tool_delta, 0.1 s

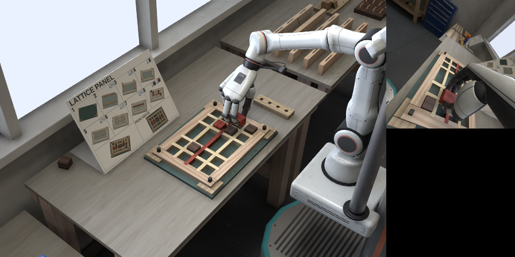R 170 1234 1441, 2 100 2, -70 2 -71, 34, tips 21 39 176, 33 94 178, 9 95 178, -14 60 80, -31 59 72. Base. Camera 1318, 0 67 74, 100 0 0

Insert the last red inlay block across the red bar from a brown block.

R501555497497499497485t501514497i499492498m500494498r500500500l501500500 B500500500
